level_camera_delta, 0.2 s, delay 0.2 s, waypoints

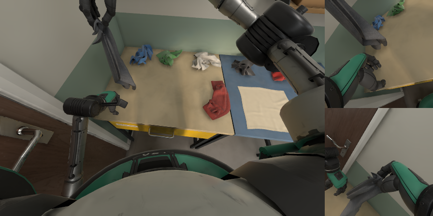R -185 175 373, -37 93 -8, -91 -37 -20, 0, tips 17 45 122, 21 61 126, 4 59 125, -13 53 122, -28 55 109. L -211 462 246, 1 100 0, 10 -1 -100, 42, tips 15 -19 124, 21 -75 125, 4 -76 125, -13 -76 122, -27 -78 109. Base. Head -8 57. Camera 1321, 1 88 47, 100 -1 0

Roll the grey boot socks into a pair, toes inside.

R472460512499503506500t502522489i499482493m501491496r500501500l500500500 L500500500500500499501t500499500i500500500m500500500r500500500l500500500
